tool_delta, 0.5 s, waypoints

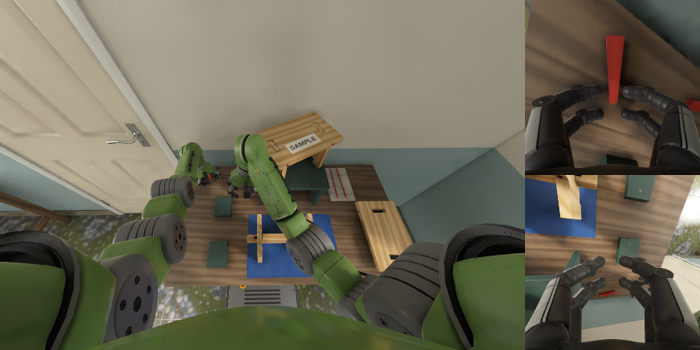R -84 609 327, -21 98 0, -97 -21 -14, 19, tips 18 -18 146, 18 17 146, -18 17 146, -18 -17 146. L -287 834 520, 10 99 6, 87 -12 48, 24, tips 18 20 131, 18 -20 130, -18 -19 130, -18 20 131. Base. Camera 834, 0 83 55, 100 0 0

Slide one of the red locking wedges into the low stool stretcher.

R500500500500500500501t500500500i500500500m500501500r500500500 L499500501500500500490t500495500i500505501m500505501r500494500 B500500500
